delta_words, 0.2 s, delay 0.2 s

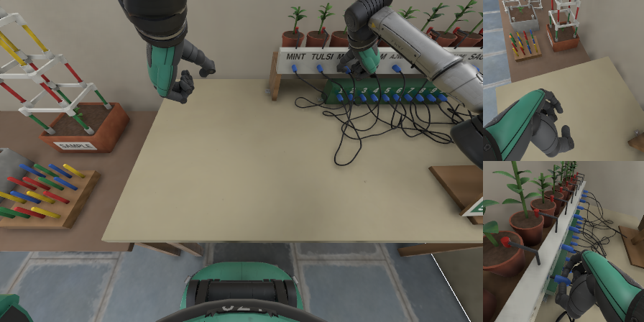R 343 284 549, -12 90 43, 99 15 -5, 2, tips 17 34 106, 19 57 108, 6 45 62, -10 43 56, -22 42 51. L -86 186 328, 47 73 49, 86 -52 -4, 14, tips 17 -26 107, 17 -68 107, 6 -43 74, -10 -40 66, -21 -39 60. Base. Head 0 43. Camera 409, 0 82 57, 100 0 0

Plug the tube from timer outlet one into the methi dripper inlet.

R left 2 up 1 away 3 tipaway 0 close 2t503510496i501490495m500499500r500499500l500500500 L right 0 open 1t500501500i500500500m500500500r500500500l500500500 B500500500
